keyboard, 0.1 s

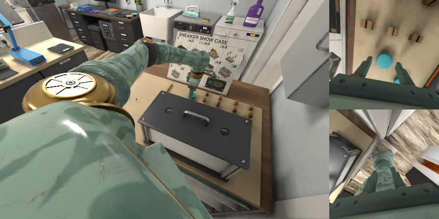R 242 225 -66, 0 100 -1, 39 0 -92, 38. L 168 508 567, 0 100 0, -44 0 -90, 66. Base. Head 57 49. Camera 1411, 0 76 65, 100 0 0

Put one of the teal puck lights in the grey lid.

L> f4
